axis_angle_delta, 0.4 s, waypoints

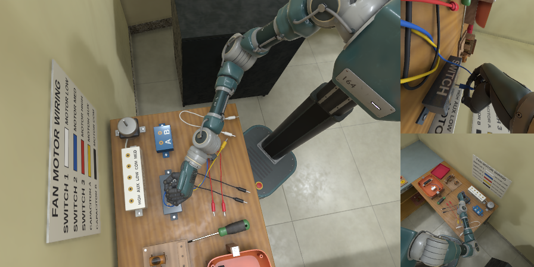R 588 -133 67, 84 -33 -44, 42 90 13, 1, tips 17 34 107, 19 56 108, 6 45 63, -10 43 56, -22 42 51. Base. Camera 578 -34 865, -25 -22 -94, -77 64 6

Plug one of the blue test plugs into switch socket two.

position: -0.1 0.0 -1.7; rotation: 0.80 0.60 0.00 0.1; gripper: 0.0; thumb: 0.4 2.0 -1.2; index: 0.4 -1.8 -1.2; middle: 0.0 -0.1 0.1; ring: 0.0 0.0 0.0; little: 0.0 0.0 0.0
base: 0.0 0.0 0.0
